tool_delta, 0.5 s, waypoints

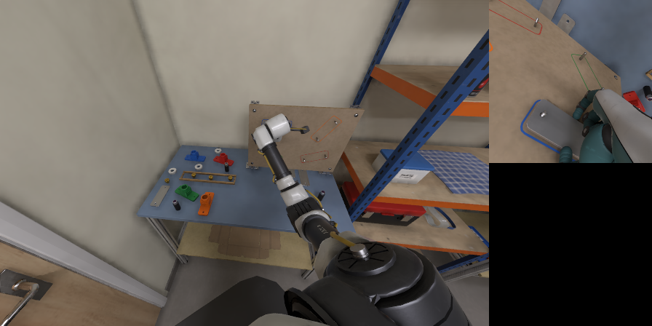R 157 397 704, 13 0 99, -2 100 0, 27, tips 16 19 107, 17 78 109, 7 45 63, -10 43 56, -22 42 51. Base. Head -30 42. Camera 1544, 0 67 74, 100 0 0

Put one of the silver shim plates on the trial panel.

R501500505500500500485t500515494i502482493m500499500r500499500l500500500 B500500500
